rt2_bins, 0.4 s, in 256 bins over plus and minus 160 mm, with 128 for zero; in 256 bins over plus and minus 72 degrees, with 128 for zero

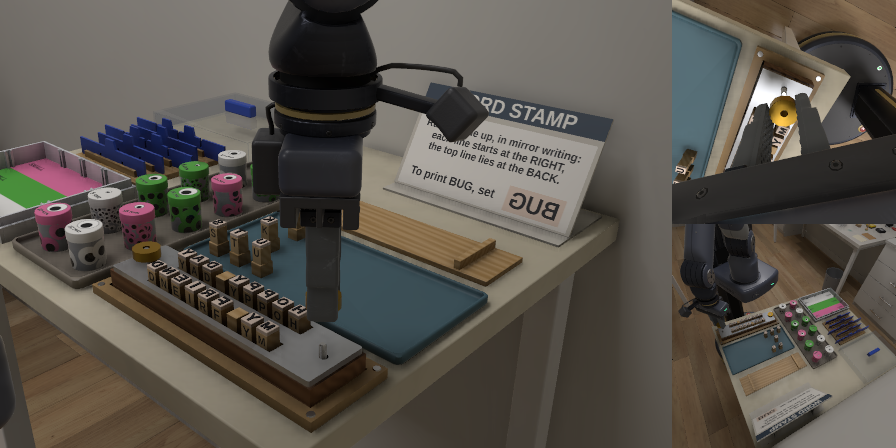R 240 -306 84, 0 0 -100, -96 -30 0, 23. Base. Camera -165 -457 333, 86 30 -41, 34 -94 1

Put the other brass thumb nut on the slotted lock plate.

0 128 128 112 128 128 128 226 128 128 128
